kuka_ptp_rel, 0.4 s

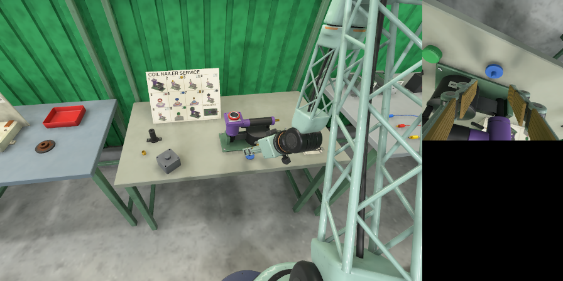R joints 20 47 145 -30 -48 -10, 648 -88 85, 58 19 -79, -30 95 0, 69. Torso joints 146. Camera 59 200 815, 67 -9 -73, -13 -99 0

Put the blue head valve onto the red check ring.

PTP_REL {A1 -0.77, A2 4.37, A3 -1.83, A4 1.66, A5 -2.30, A6 -1.40}
